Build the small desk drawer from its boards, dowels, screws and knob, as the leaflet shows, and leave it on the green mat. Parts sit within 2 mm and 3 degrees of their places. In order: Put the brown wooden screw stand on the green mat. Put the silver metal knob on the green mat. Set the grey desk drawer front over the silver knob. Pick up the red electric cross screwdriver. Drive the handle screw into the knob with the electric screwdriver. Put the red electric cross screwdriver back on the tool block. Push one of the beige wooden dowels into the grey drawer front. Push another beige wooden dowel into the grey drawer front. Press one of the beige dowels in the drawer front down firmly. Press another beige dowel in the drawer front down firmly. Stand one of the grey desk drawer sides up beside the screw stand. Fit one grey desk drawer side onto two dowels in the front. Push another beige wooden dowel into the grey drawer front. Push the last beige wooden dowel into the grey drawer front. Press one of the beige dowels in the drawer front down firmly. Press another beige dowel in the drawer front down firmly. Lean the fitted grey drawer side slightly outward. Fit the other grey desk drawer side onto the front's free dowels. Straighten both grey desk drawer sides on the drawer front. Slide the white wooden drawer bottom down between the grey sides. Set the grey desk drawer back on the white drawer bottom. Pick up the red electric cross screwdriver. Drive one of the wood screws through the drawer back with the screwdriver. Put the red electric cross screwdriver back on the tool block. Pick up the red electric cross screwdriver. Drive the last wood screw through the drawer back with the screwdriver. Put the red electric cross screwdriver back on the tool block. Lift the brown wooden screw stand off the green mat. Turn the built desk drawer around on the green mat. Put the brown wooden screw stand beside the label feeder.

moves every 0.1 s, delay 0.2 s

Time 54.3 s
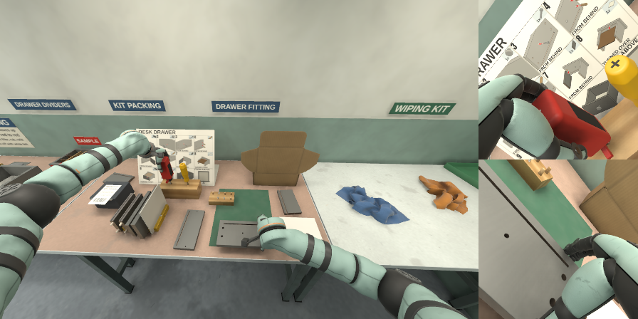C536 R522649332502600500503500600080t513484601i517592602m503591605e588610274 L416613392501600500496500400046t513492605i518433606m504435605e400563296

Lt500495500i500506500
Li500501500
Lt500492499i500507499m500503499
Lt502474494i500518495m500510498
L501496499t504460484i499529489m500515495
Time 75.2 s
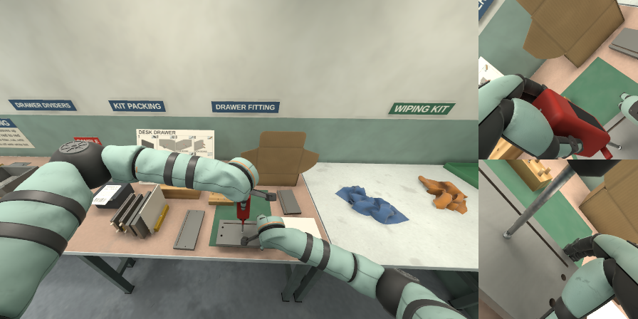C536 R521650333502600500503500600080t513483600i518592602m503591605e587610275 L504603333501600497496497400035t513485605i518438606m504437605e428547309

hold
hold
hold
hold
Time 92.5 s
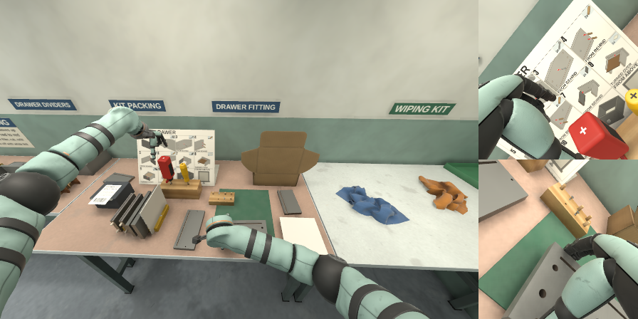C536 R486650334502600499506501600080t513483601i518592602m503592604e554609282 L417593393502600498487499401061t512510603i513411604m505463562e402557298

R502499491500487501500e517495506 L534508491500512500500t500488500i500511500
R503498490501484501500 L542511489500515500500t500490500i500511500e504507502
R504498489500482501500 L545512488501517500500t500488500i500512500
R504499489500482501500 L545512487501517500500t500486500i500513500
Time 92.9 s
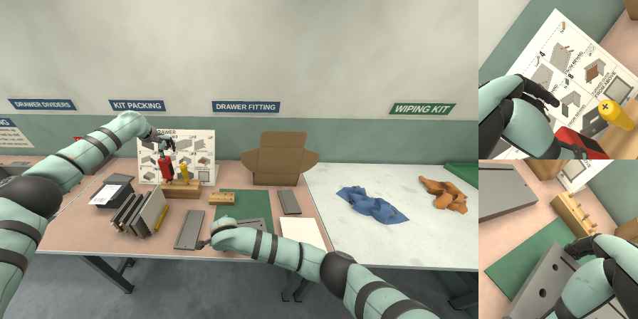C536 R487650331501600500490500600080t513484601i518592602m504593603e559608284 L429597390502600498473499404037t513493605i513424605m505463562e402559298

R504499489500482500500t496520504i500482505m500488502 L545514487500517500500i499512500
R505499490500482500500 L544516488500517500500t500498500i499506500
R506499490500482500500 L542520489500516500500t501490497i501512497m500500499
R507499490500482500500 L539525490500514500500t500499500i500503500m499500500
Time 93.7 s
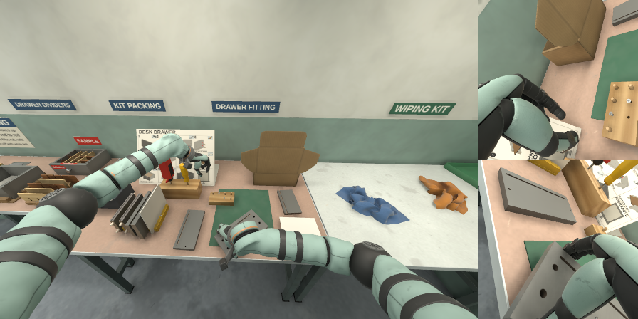C536 R490650323500600501440500580080t512484601i519593602m504593604e575602286 L464616381500600498432499427008t513475604i513446604m505464562e412571301

R509499492499482500500 L534532491500513500500t499510504i498489504m500500501
R509499493499482500500 L534532490500512500500t499509502m500500501
R510499494500481500500 L531528491501511500500
R510499494500482500500 L526524492501510500500
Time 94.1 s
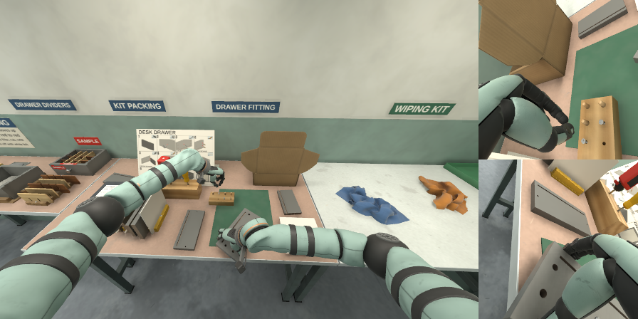C536 R493650320500600500421500561080t512484601i519593602m504593604e582597289 L479631377500600499418499442000t513470603i513450604m505464562e422579303

R510499495500484500500 L520518493500507500500i500499500
R508499497500486500500 L513512495500505500500
R506499498500490500500t500519504i498481505m499487502 L507505497
R505499498500493500500
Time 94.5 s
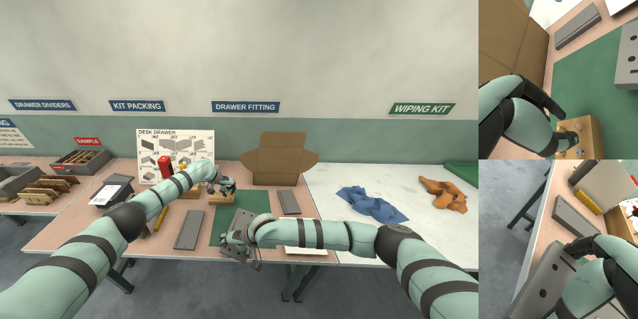C536 R497650317500600501408500539080t512484601i519593602m504593604e587590290 L489642375500600499412499453010t513477604i513445605m505464563e433585303

hold
hold
R501498500500500500500
hold
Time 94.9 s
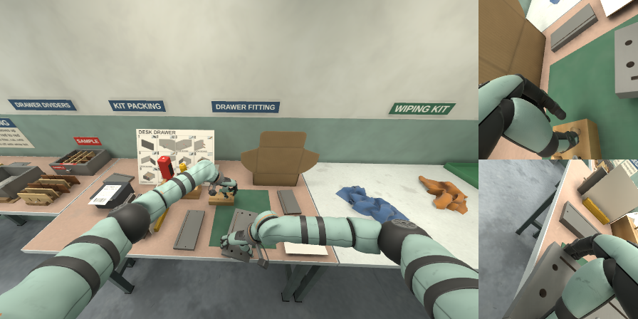C536 R498650317500600501405500530080t513484601i518593602m504593604e589587291 L491643374500600499411499455011t513477604i513445605m505464563e436586303

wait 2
Rt500518504
L499498499
L498498499
hold
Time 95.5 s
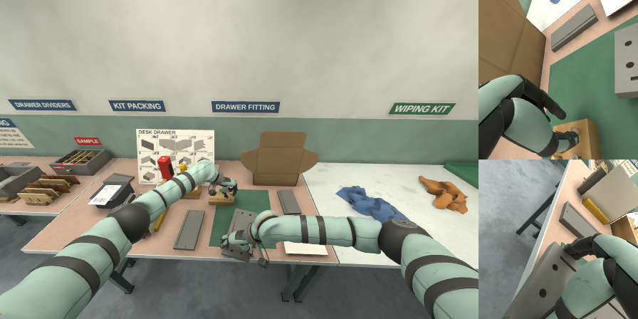C536 R498650317500600500405500530080t513484601i518593602m504593604e589587291 L491643374500600499411499455011t513477604i513445605m505464563e436586303

hold
hold
R500499499500500500500t499512503i499485504m500490502 L500509498
R500498499t499509502i499487504m500491502 L501518498
Rt499507502i499489504m500492502 L501513498
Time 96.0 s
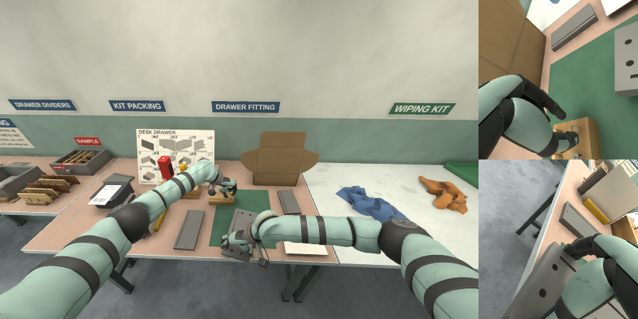C536 R498650317500600500405500530080t513484601i518593602m504593604e589587291 L490643374500600499411499455011t513477604i513445605m505464563e435586303

Rt499506501i499490503
Rt499505501i499490503m500493501
Ri499491503
Rt499505501m500494501 L500498499
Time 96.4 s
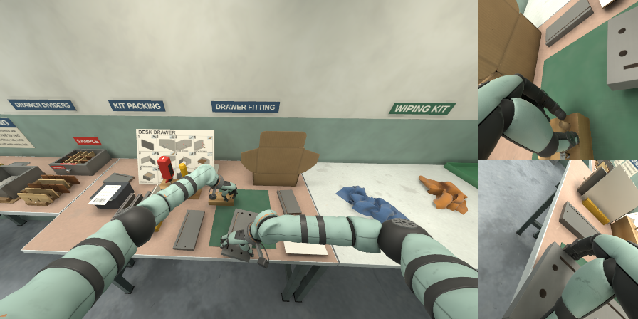C536 R498650317500600500405500530080t513483600i518594602m504593604e588587291 L490648374500600499411499455011t513477604i513445605m505464563e438588302

Ri500492503m500495501 L501498501
Rt500504501 L502497502
Ri500492503
Rm499495501
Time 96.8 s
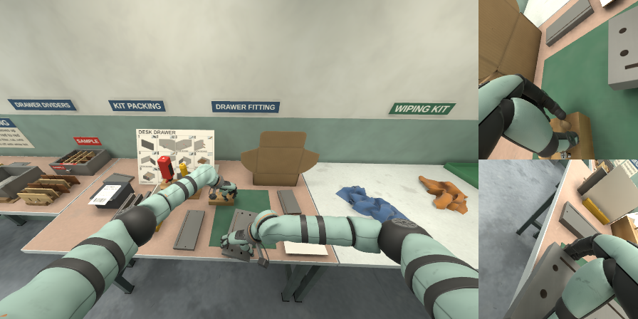C536 R498650317500600500405500530080t512483600i518593602m504592604e589587291 L490648375500600499411499455011t513477604i513445605m505464563e440587302

hold
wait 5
Lt500496500i500505500
hold
Lt500496500i500505500
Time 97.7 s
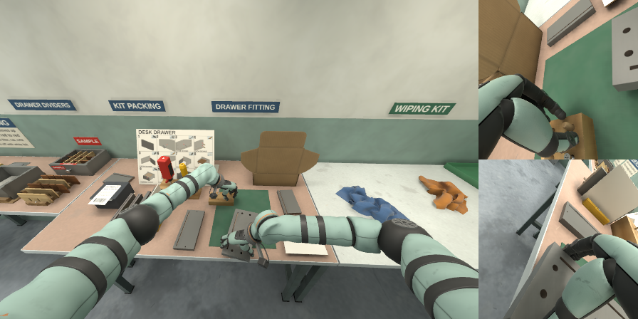C536 R498650317500600500405500530080t512483600i518594602m504593604e588587291 L491648376500600499411499455011t513477604i513445605m505464563e441587302

Lt500497500i501506500
Lt500497500i501506500
Lt500497501i501506500
Lt500497500i501506499
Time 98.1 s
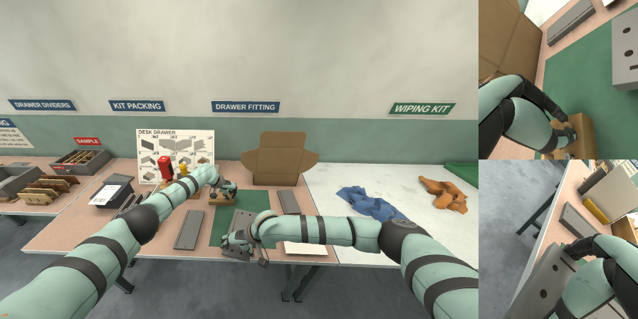C536 R498650317500600500405500530080t512483600i518594602m504593604e588587291 L491648376500600499411499455003t513473604i513451606m505464563e441587302

Lt500498499i500504498
Lt501494498i501507497m500500498
Lt501492497i501508497m500500497
Lt501491497
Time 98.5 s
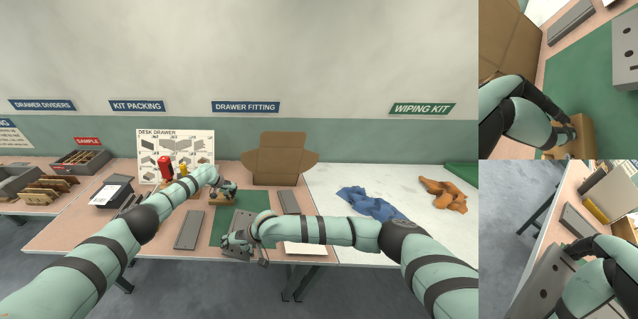C536 R498650317500600500405500530080t512483600i518594602m504593604e588587291 L491648376500600499411499455000t513472605i514455606m505464563e441587302

Lm500500497
Li502509497
Lt501493498m500500497
Rt501504501i499492502
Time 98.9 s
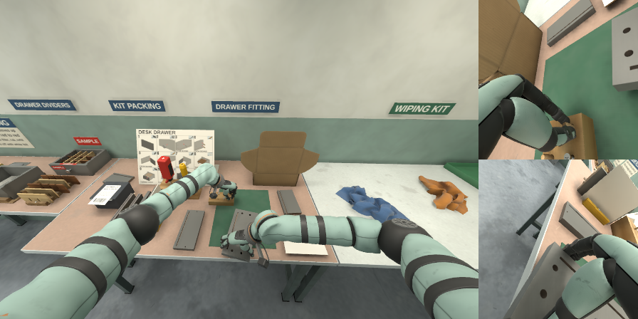C536 R498650317500600500405500530080t512483600i518594602m504593604e588587291 L491648375500600499411499455000t513470604i514455606m505463559e441587302

L500492496
L502483494m500500498
L507478486e479495501
L515479474
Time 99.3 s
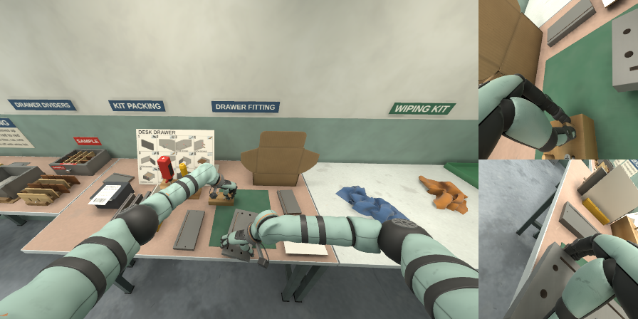C536 R498650317500600500405500530080t513483599i518593602m503593604e588587291 L491647375500600499411499455000t513471604i515455606m505463557e439587302

L520482464m500500498
L523485460
L521488464500500499500
L517491472i500508497m500499499
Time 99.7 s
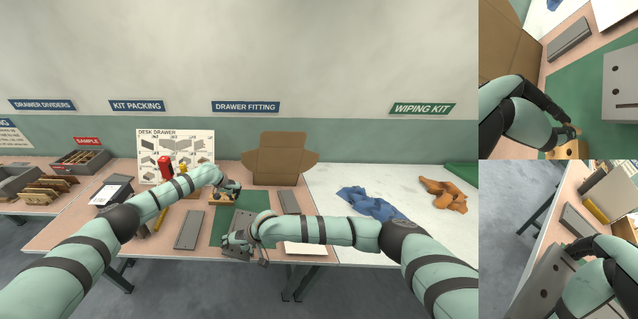C536 R498650317500600500405500530080t513483599i518593602m503593604e589587291 L496639366499600500411499454000t513471604i515455606m505463555e428585302

L510494482
L505497492
hold
L500498499
